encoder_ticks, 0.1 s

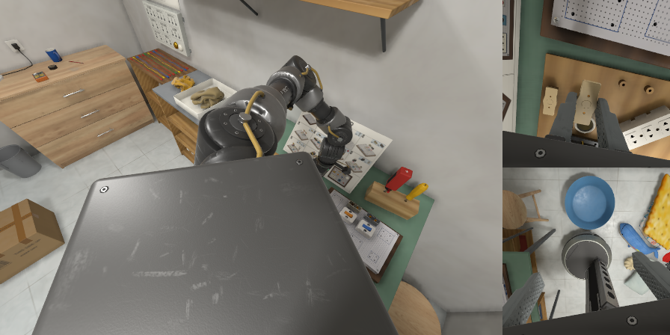R joints 167 60 -135 140 -83 40 -162, 309 -400 545, 0 0 -100, -64 -76 0, 110. L joints 73 60 -114 87 -51 -7 -118, 436 497 108, 0 0 -100, -82 -57 0, 24. Torso joints 933. Base. Head 80 52. Camera 62 74 822, 11 60 -79, 98 -17 0
3944,2736,510,3641,1099,2504,201,110,2875,2727,753,3034,1471,1971,700,24,933,0,0,2048,2957,2642

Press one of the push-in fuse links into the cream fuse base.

3945,2737,510,3643,1099,2503,202,110,2904,2628,749,2979,1441,1995,753,0,934,0,0,2048,2957,2642
